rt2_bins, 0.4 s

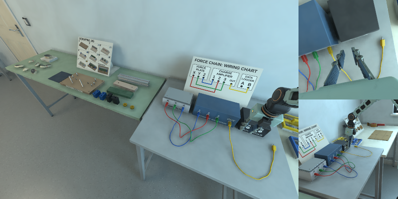R 625 57 936, 20 5 -98, 24 -97 0, 29. Base. Camera -19 190 1521, 54 48 -69, 67 -75 0

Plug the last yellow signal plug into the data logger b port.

0 138 54 122 128 127 116 201 128 128 128
